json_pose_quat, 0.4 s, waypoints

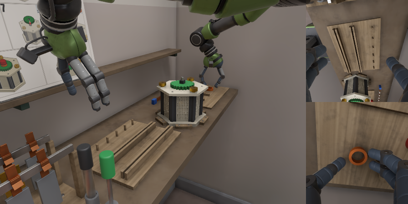R 467 -324 39, 3 1 -100, 95 32 3, 37, tips 0 -28 146, 12 27 147, -12 27 147. L 475 401 202, -3 -21 -98, 99 -14 0, 99, tips 0 59 146, 12 -58 147, -12 -57 147. Base. Camera 102 666 351, 55 -75 -36, -81 -58 -3
{"right": {"position": [0.467, -0.324, 0.039], "rotation": [0.007, 0.581, 0.813, 0.012], "gripper": 0.037, "thumb": [0.000, -0.028, 0.146], "index": [0.012, 0.027, 0.147], "middle": [-0.012, 0.027, 0.147]}, "left": {"position": [0.475, 0.401, 0.202], "rotation": [0.069, 0.752, 0.651, -0.080], "gripper": 0.099, "thumb": [0.000, 0.059, 0.146], "index": [0.012, -0.058, 0.147], "middle": [-0.012, -0.057, 0.147]}, "base": [0.000, 0.000, 0.000]}

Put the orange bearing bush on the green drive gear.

{"right": {"position": [0.468, -0.324, 0.024], "rotation": [0.008, 0.581, 0.813, 0.012], "gripper": 0.012, "thumb": [0.000, -0.018, 0.146], "index": [0.012, 0.017, 0.147], "middle": [-0.012, 0.018, 0.147]}, "left": {"gripper": 0.100, "middle": [-0.012, -0.058, 0.147]}}
